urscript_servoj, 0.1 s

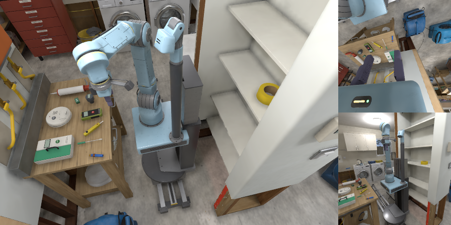R joints -63 -6 -3 86 -43 125 20, 212 266 530, -2 0 -100, 6 100 0, 49. Torso joints 567. Camera 87 787 1074, -11 -61 -79, -98 22 -3
servoj([-1.1061, -0.1051, -0.0560, 1.4961, -0.7584, 2.1872, 0.3456])
rq_move(80)
set_torso([0.567])

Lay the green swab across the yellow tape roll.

servoj([-1.0441, -0.0620, -0.1050, 1.4855, -0.7052, 2.1645, 0.4202])
rq_move(128)
